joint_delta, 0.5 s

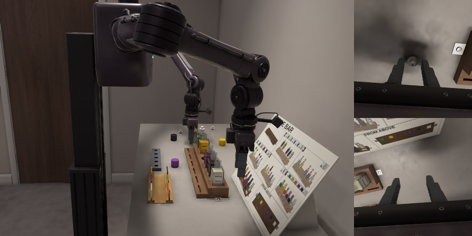R joints 107 78 -124 113 -73 -3 -48, 387 -377 1057, 0 0 -100, -15 -99 0, 50. L joints 76 65 -123 107 -46 -18 -53, 336 311 896, 0 0 -100, 0 -100 0, 32. Torso joints 914. Base. Camera 137 -1172 1432, 8 96 -27, 100 -8 3

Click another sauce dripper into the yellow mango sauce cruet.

R500500500500500500500500 L499499500499501500500469 B500500500
